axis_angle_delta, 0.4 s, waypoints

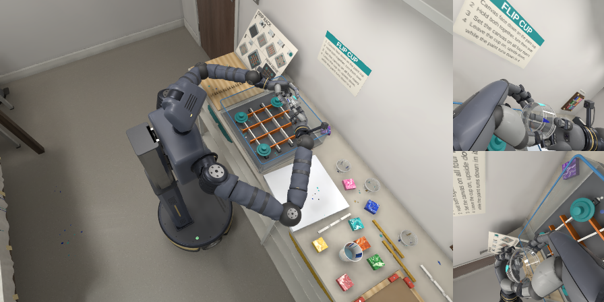R 581 -82 259, 7 97 22, 67 12 -73, 60, tips 15 9 125, 24 84 126, 7 85 126, -10 42 58, -22 41 52. L 589 -44 266, -7 -98 -20, -98 10 -16, 48, tips 15 -11 125, 24 -74 126, 6 -73 125, -10 -40 61, -21 -39 55. Base. Camera -105 -642 1274, 24 43 -87, 87 -50 0

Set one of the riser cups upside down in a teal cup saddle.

right position: 0.0 -0.3 0.0; rotation: -0.84 0.53 -0.12 0.4; gripper: 7.3; thumb: 0.0 -0.8 0.0; index: 0.0 0.8 0.0; middle: 0.0 0.8 0.0; ring: 0.0 0.0 0.1; little: 0.1 -0.1 0.1
left position: 0.0 0.0 0.0; gripper: 3.4; thumb: 0.0 -0.7 0.0; index: 0.0 0.5 -0.1; middle: 0.0 0.3 -0.1; ring: 0.0 -0.1 -0.2; little: 0.0 0.0 -0.2
base: 0.0 0.0 0.0
